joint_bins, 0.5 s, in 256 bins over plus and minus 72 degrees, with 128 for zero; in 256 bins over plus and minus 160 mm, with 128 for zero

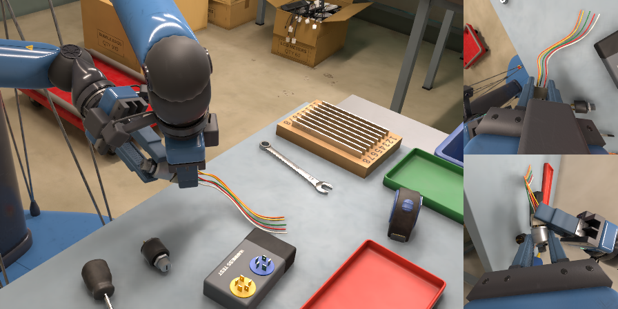R joints -42 -15 98 -73 -57 159, 472 -107 877, 92 -26 -30, 36 22 91, 31. L joints -39 45 38 -11 -102 76, 510 -76 863, -14 35 -93, 59 -72 -36, 27. Torso joints 716. Camera 854 -620 1353, -37 73 -58, 87 49 7

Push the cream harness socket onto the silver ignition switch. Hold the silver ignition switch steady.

128 128 128 128 128 128 0 128 128 128 129 127 128 0 128
